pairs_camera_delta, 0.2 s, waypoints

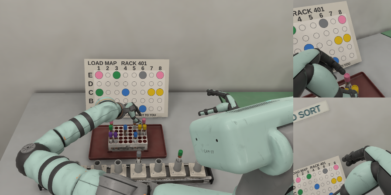R 189 15 784, -84 -2 55, 42 -67 62, 81, tips 13 -10 103, 18 89 104, 3 90 105. L -31 85 1037, 59 62 52, 2 63 -78, 22, tips 12 -15 105, 12 -64 106, 5 -36 61. Camera 883, 5 -78 -62

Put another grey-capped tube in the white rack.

R: position x=+0 y=+0 z=+0 | L: position x=+1 y=+1 z=-33 rotation rx=-0.3 ry=+3.5 rz=+2.8 grip=+1 thumb thumb_x=+0 thumb_y=+0 thumb_z=+0 index index_x=+0 index_y=+0 index_z=+0 middle middle_x=+0 middle_y=+0 middle_z=+1
